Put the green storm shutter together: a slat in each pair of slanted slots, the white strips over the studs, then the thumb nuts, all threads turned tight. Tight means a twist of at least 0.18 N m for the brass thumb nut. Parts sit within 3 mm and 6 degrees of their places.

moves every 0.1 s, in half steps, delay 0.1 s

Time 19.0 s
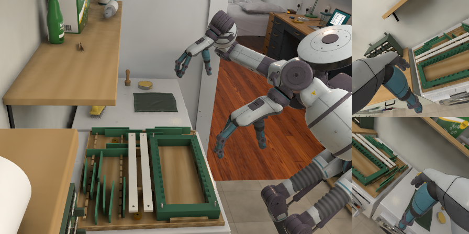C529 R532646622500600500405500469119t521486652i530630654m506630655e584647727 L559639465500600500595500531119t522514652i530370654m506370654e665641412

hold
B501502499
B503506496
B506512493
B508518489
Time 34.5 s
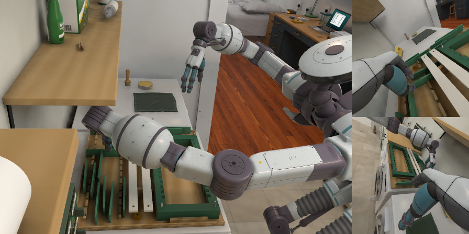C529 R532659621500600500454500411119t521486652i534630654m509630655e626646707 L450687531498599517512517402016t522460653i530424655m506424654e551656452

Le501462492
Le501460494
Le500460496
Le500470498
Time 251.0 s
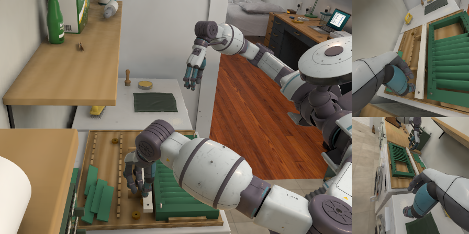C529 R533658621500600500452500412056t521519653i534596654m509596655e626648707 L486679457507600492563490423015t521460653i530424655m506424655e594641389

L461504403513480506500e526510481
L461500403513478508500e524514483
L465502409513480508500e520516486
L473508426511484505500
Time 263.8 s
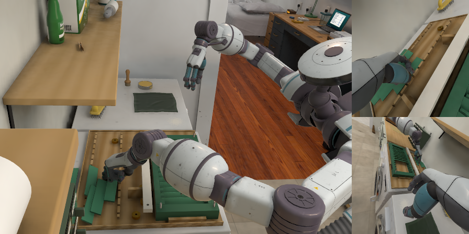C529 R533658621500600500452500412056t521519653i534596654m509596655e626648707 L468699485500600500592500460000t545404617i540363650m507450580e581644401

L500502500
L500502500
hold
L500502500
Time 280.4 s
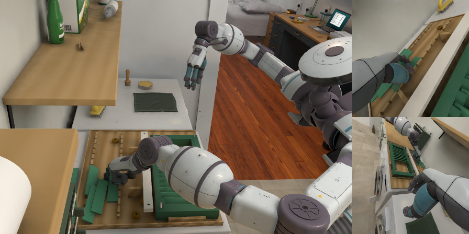C529 R534658621500600500452500412056t521519653i534596654m509596655e626648707 L470702485496600502592504461000t545404617i541360648m507450580e583649398

Li500512504
Li500513504
Li500513505
Li500513505
Li499514505
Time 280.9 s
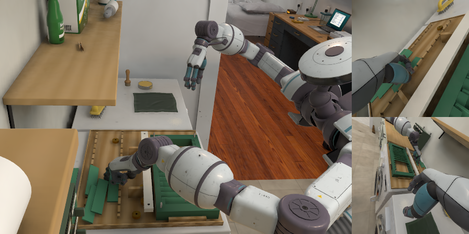C529 R534658621500600500452500412056t521519653i534596654m509596655e626648707 L470702485496600503592505461000t545404617i541361649m507450580e583649398

L502522500
L502518500
L502514500i499514505
L502510498i499515505
L500508498
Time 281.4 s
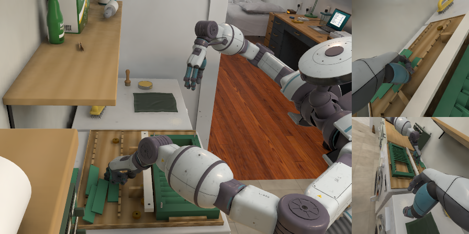C529 R534658621500600500452500412056t521519653i534596654m509596655e626648707 L470701485496600502592504461000t545404617i541363649m507450580e583649398

L500506500
L502504498
L504504498
L502502498i499511503
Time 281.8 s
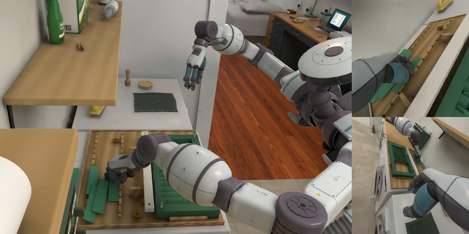C529 R533658621500600500452500412056t521519653i534596654m509596655e626648707 L470700485498600501592502461000t545404617i540366651m507450580e582648399

L500500498i499510502
L502498498
L502498498i499507501
L502496498
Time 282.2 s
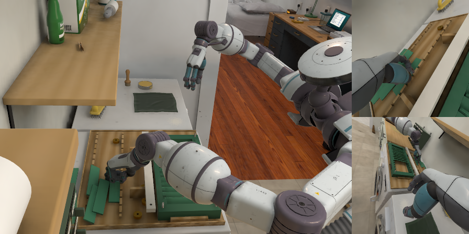C529 R533658621500600500452500412056t521519653i534596654m509596655e626648707 L470700485499600500592501461000t545404617i539369651m507450580e582648399

L502496498
hold
L502500500i500504501
Li501503501
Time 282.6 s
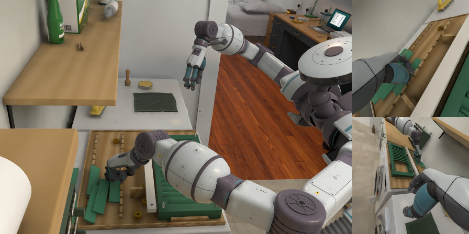C529 R533658621500600500452500412056t521519653i534596654m509596655e626648707 L470699485500600500592500461000t545404617i539370651m507450580e581647400

Li501502501
Li501501501
Li501500500
Li501499500
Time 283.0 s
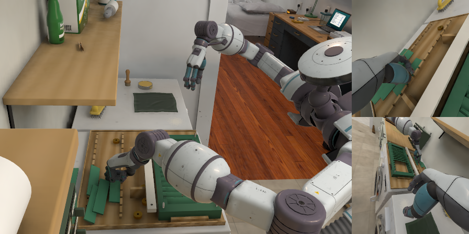C529 R533658621500600500452500412056t521519653i534596654m509596655e626648707 L470699485500600500592500461000t545404617i539369651m507450580e581647400

Li501498500
L500498500i501498500
L500496500i501497499
L502494500
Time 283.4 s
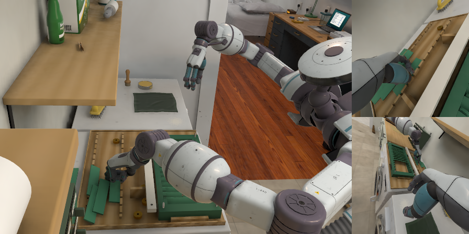C529 R533658621500600500452500412056t521519653i534596654m509596655e626648707 L470699485500600499592500460000t545404617i540367651m507450580e581647400

L502492500i500498499
L502490500
L504490500
L504488500
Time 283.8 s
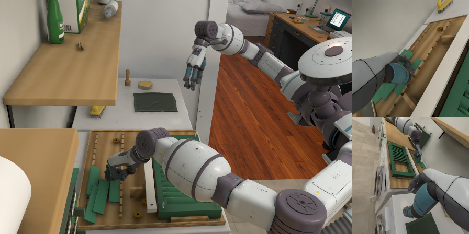C529 R533658621500600500452500412056t521519653i534596654m509596655e626648707 L470697485500600499592500460000t545404617i541364650m507450580e582647400

L504488500
L506488501
L508490501
L508490499
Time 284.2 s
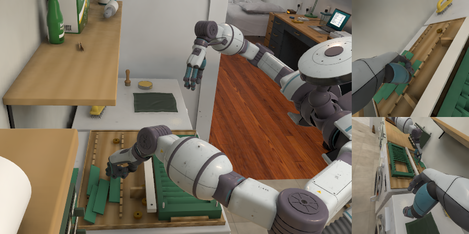C529 R533658621500600500452500412056t521519653i534596654m509596655e626648707 L472695485500600500592500460000t545404617i541364650m507450580e582646399

L508492499
L510492501
L508494503
hold
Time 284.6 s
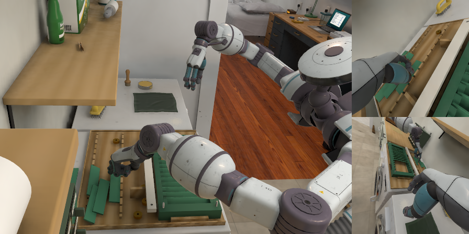C529 R533658621500600500452500412056t521519653i534596654m509596655e626648707 L474693485500600500592500460000t545404617i541364650m507450580e583645398

hold
L500500500
hold
R501500492t500503500i500498500m500497500
R503504474t500505500i500495500m500495500
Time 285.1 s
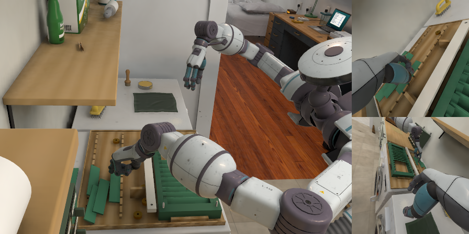C529 R533658621500600500452500412056t521519653i534596654m509596655e626648707 L474692485500600499592500460000t545404617i541364650m507450580e583645398

R504508452500502500500m500495500
R505512428500504500500t500504500i500495500m500495500
R507514410500504500500t500504500i500495500m500495500
R508516400500504500500m500495500
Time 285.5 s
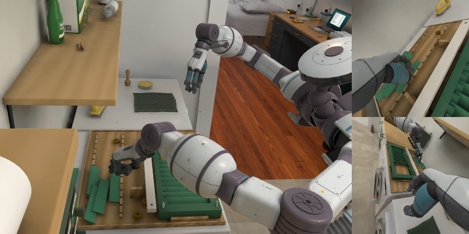C529 R534660611500600500451500413046t521524653i534591654m509591655e620652705 L474692485500600499592500460000t545404617i541364650m507450580e583645398

R508518398500504500500t500504500i500495500m500495500e423530470
R508518398498504500500t500504500i500495500m500495500
R510514399498504502500t500504500m500495500
R510514400500504502500t500504500i500495500m500495500
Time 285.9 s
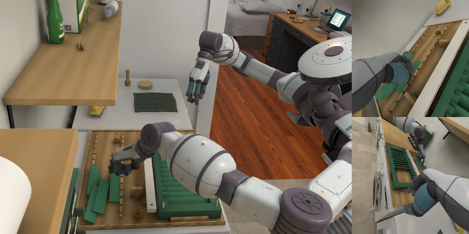C529 R536663589500600500448500415036t521528653i534585654m509585655e602659698 L474692485500600499592500460000t545404617i541364650m507450580e583645398

R508516400500504500500t500504500i500495500m500495500
R508516398498504500500t500505500m500495500
R508516398498504500500t500505500i500495500m500495500e415516435
R508516400t500505500i500495500m500494500e420508432
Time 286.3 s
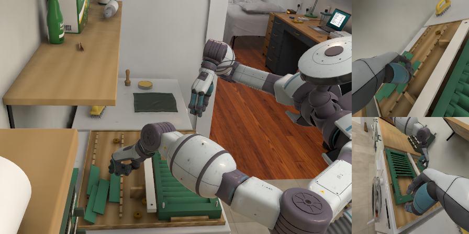C529 R538667567500600500445500416025t522533653i534579654m509578655e582665686 L474692485500600499592499460000t545404617i541364650m507450580e583645398

R508516400500504502500t500505500i500495500m500494500e419512424
R510516400t500505500i500495500m500494500e421514418
R510514399498504500500t500505500i500495500m500494500e426510412 L496502500
R508514398498504500500t500505500i500495500m500494500e430508409 L484504498
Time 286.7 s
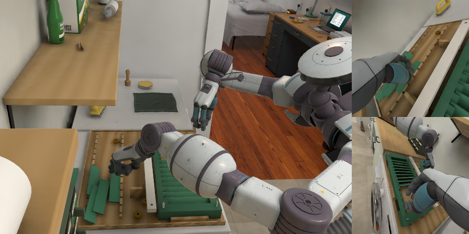C529 R540670545500600500443500418013t522539653i534574655m509571655e564668669 L474692485500600499592499460000t545404617i541364650m507450580e583645398

R508516400498504502500t500505500i500495500m500495500e437506408 L478510497
R508518402500504502500t499505500i500495500 L482516498
R507522412500504500500t499505500i500495500 L490518497
R506532434t500505500 L496520500
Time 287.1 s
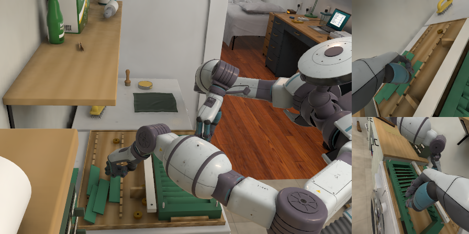C529 R542674523500600500440500420001t522545653i534568655m509565655e549669648 L470694485501600499592499460000t545404617i541364650m507450580e581646400

R505540460498502502500t500505500 L500520500e502504498
R502542482t500503499i499498499m500498499 L502520502e502502498
R501536494t501506498i499497499m499496498 L502516502
R500520500t501508497i499496498 L500512502
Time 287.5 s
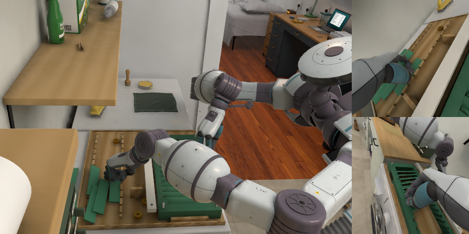C529 R543681513500600500439500421000t521550653i534564655m509565655e546673639 L470698485500600499592500460000t545404617i541364650m507450580e581647400

Rt501506498i499497499
Rt500502500i500499500m500499500
hold
R500500500
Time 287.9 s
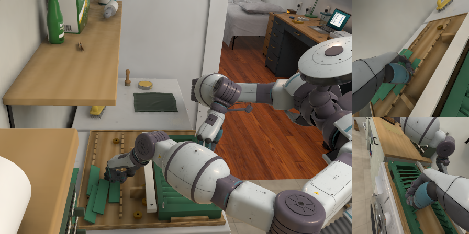C529 R543684513500600500439499421000t521551653i533564654m508563654e546675640 L470700485500600500592500460000t545404617i541364650m507450580e581648400

Rt500502499m500499499 Li499500500
Rt500501499i500499499m500500499
hold
Rt500503499m500499499
hold
Ri499499500
Rm500499500
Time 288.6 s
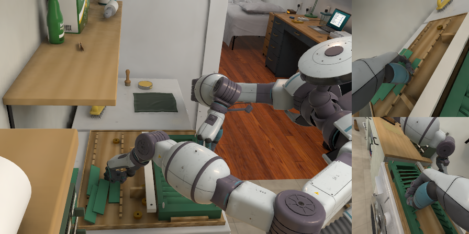C529 R543684513500600499439499421000t521550653i534564654m509564654e546675640 L470700485500600500592500460000t545404617i540364650m507450580e581648400

hold
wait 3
R498510500
R498520498
R498526498
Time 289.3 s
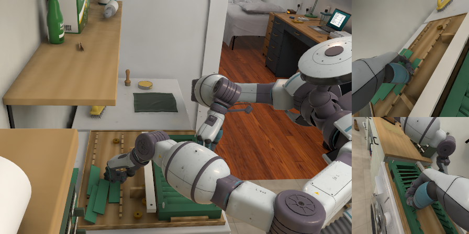C529 R543685513500600500439500421000t521550653i533564655m509564654e547675640 L470700485500600500592500460000t545404617i540364650m507450580e581648400

R498522498502500500500
R498514500
R500504500
hold
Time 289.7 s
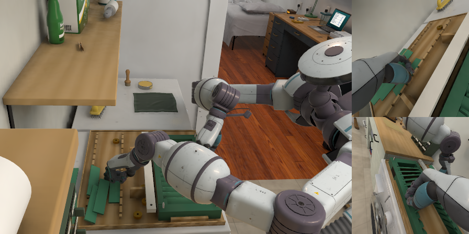C529 R542689512500600501439500421000t521550653i533564655m509564654e547678640 L470700485500600500592500460000t545404617i540364650m507450580e581648400

Li501500500
hold
R500502500
R500508500
R500512500
R500514500
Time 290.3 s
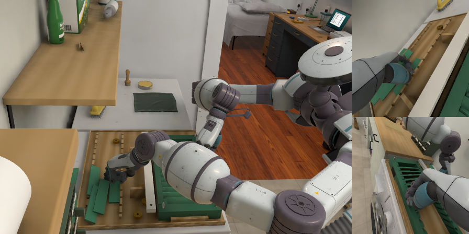C529 R543690512500600500439500421000t521550653i533563654m509564654e547678640 L470700485500600500592500460000t545404617i541364650m507450580e581648400

Rt501506498i500497499m500497499
Rt502511496i499495498m500495497
R500516500 Li499500500
hold
Rt501510497m499496498
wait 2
R500514500
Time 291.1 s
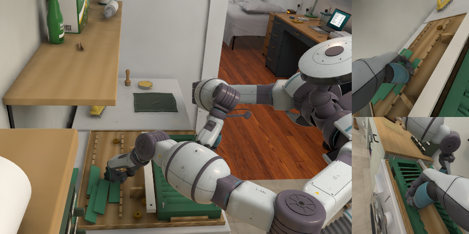C529 R542690512499600500439499421000t521552652i533563654m509563654e548679640 L470700485500600500592500460000t545404617i540364650m507450580e581648400

L502500498
L508500499
L510500501
L508500501
L498502500i501502501
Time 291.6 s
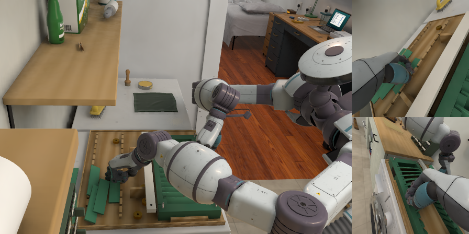C529 R542690512500600500439500421000t521552652i533562654m509563654e548679640 L472699485500600500592500460000t545404617i539362649m507450580e582648399

Li502503501
Li501503501
Li501503501
Li501503501
hold
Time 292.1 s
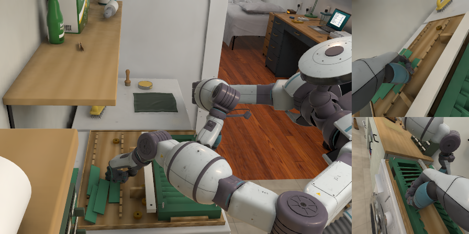C529 R542690512499600500439500421000t521552652i533562654m509563654e548679640 L471699485500600500592500461000t545404617i540363649m507450580e582648399

Li501504501
L502502500
L504502500i501504502
hold
L502500500
L502498500i501506502
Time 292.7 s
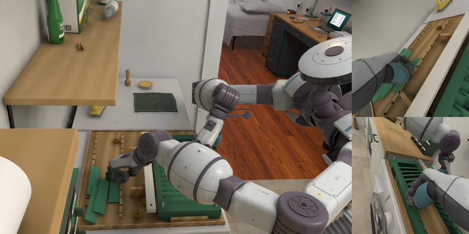C529 R542690512500600500439500421000t521552652i533562654m509563654e548679640 L472699485500600500592500461000t545404617i540362649m507450580e582648399

L502496502i501505502
L502494502i500505502
L500492500i500504501
L500490500
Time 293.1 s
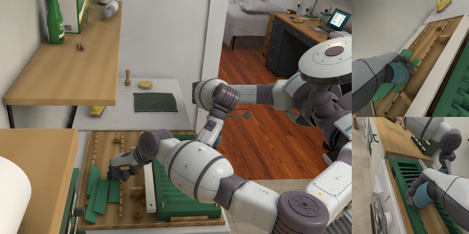C529 R542690512499600500439500421000t521552652i533562654m509563654e548679640 L472698485500600500592500461000t545404617i541366651m507450580e583647399

L502490500i500499499
L502490500i499496499
L502492500
L504492500
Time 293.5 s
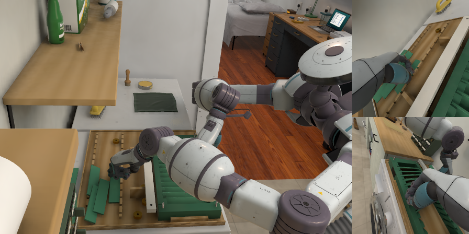C529 R542690512499600500439500421000t521552652i533562654m509563654e548679640 L473695485500600500592500460000t545404617i540365650m507450580e583647399

L504494500
L502496500
hold
hold
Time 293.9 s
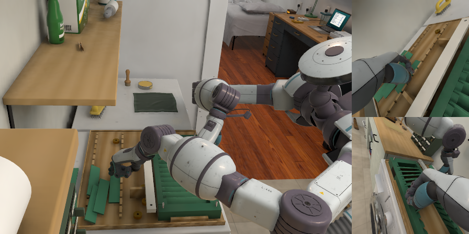C529 R542690512499600500439500421000t521552652i533562654m509563654e548679640 L474694485500600499592500460000t545404617i540364650m507450580e583646398

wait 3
L498502500
hold
hold
L484510498
L474516497
L478522499
L488522499
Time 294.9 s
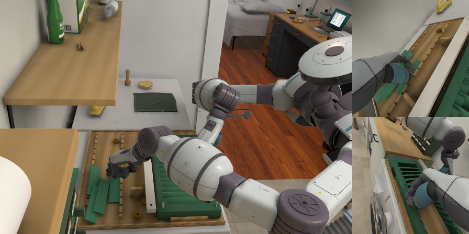C529 R542690512499600500439500421000t521552652i533562654m509563654e548679640 L471696485500600500592500460000t545404617i540364650m507450580e582647400

L498522500
L502516500e502498498
L506510501
L510504501
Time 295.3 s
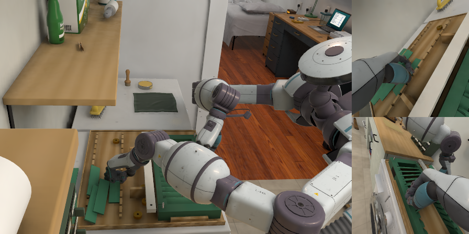C529 R542690512499600500439500421000t521552652i533562654m509563654e548678640 L470700485500600500592500460000t545404617i540364650m507450580e581648400

Li501500500
Li501501500
L500504500i502502500
Li501503500
Li501504501
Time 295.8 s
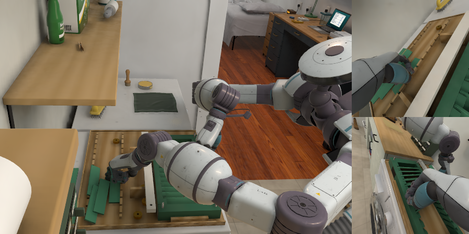C529 R542690512499600500439500421000t521552652i533562654m509563654e548678640 L471700485500600500592500461000t545404617i540361648m507450580e582648399

Li501504502
hold
L502504500i501505502
L506508501
L506508501i502505502
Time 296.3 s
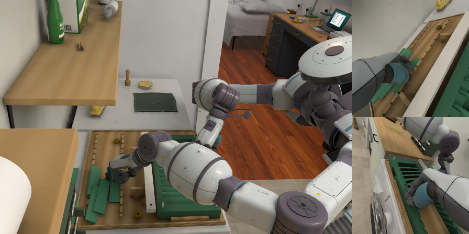C529 R542690512499600500439500421000t521552652i533562654m509563654e548678640 L472700485500600500592500461000t545404617i540362649m507450580e582648399

Li502506502
Li502507503
L500502500i501508503
L500498500i501509503
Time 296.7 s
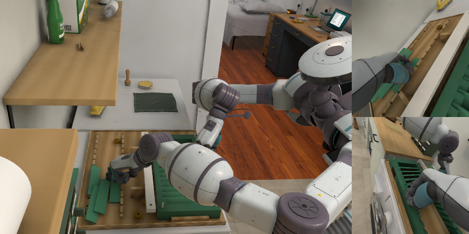C529 R542690512499600500439500421000t521552652i533562654m509563654e548678640 L472700485499600500592501461000t545404617i540361649m507450580e583648398

L502496502
L502494502i501508503
R500512500 L504490500i501508503
L504490500
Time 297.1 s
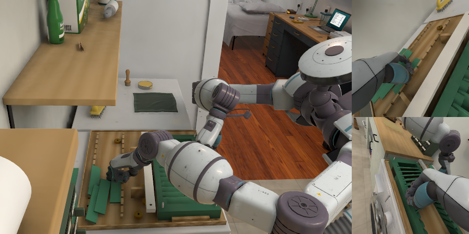C529 R542690512500600500439500421000t521552652i533562654m509563654e548678640 L472699485500600500592500461000t545404617i540364650m507450580e582648399

L504490500
L502492500
L500490500i499497499
R500514500 L502490500i499494498
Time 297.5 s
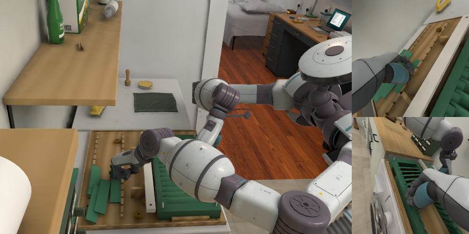C529 R542690512500600500439500421000t521552652i533562654m509563654e548678640 L473697485500600500592500460000t545404617i541371652m507450580e583647398

L504490500i499494498
L504494500
L502494500
hold
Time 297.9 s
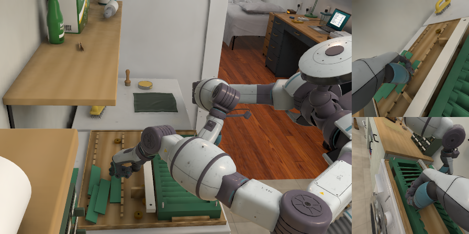C529 R542690512500600500439500421000t521552652i533562654m509563654e548678640 L474695485500600499592500460000t545404617i540365650m507450580e583646398

hold
hold
L490510501
L480518502
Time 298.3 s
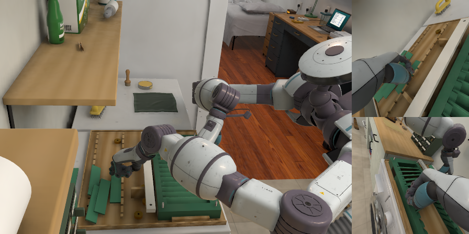C529 R542690512500600500439500421000t521552652i533562654m509563654e548678640 L474694485500600499592500460000t545404617i540365650m507450580e583646398

L480522500
L484522498
L490520497e498502502
R500512500 L496516500
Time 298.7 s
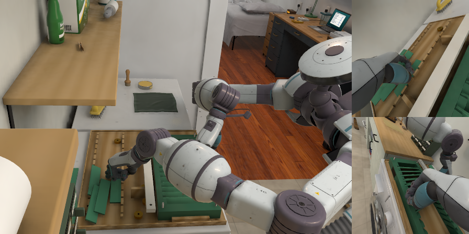C529 R542690512500600500439500421000t521552652i533562654m509563654e548678640 L471698485500600500592499460000t545404617i540365650m507450580e581648400

L502510500
L504506500
L506504501
R500514500 L508504501
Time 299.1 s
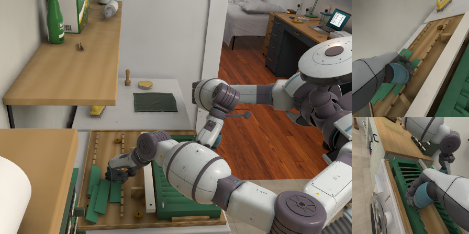C529 R542690512500600500439500421000t521552652i533562654m509563654e548679640 L471700485500600500592500460000t545404617i540363650m507450580e582648400

L506504501
L506506501
L504510500
L502514500i501504501
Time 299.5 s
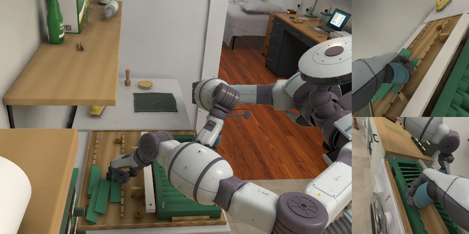C529 R542690512500600500439500421000t521552652i533562654m509563654e548679640 L472700486500600500592500461000t545404617i539361649m507450580e582648399

L502516500
L502520500i501506502
hold
Li502507503
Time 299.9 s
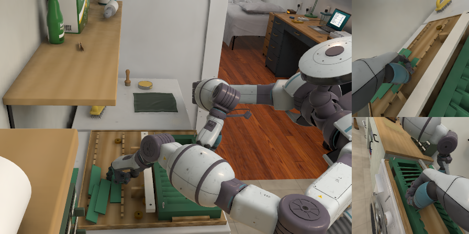C529 R543690512499600500439500421000t521552652i533562654m509563654e548679640 L473701486498600501592502461000t545404617i540359647m507450580e583649398

Li502508503
hold
Li501509503
Li501510504
hold
Li501510504
Li501512504
hold
L500520500i500513505
L500524498
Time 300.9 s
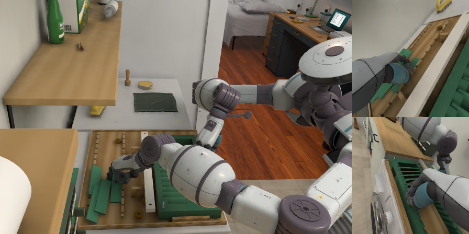C529 R543690512500600500439500421000t521552652i533562654m509563654e548679640 L473701486497600501592503461000t545404617i541361648m507450580e584650398

L502526498i500513505
hold
L500518500i500514504
L500510500
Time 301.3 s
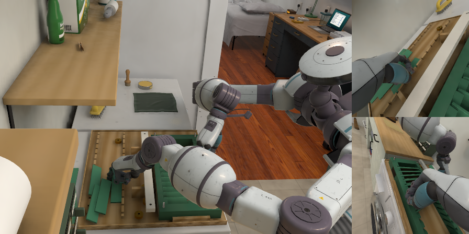C529 R543690512500600500439500421000t521552652i533562654m509563654e548679640 L473701486496600502592504461000t545404617i541362649m507450580e584650397

L500500500i500514504
L502492498i500514504
R496514500 L502486498
L504482500e495482505
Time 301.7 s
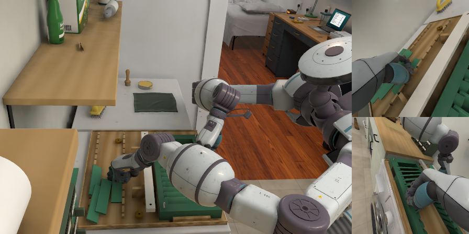C529 R543690512500600500439500421000t521552652i533562654m509563653e547679640 L473700486499600501592502461000t545404617i540364650m507450580e583649398

L504488500e500486500
R496512500 Le500492500
L502506498i500510503
hold
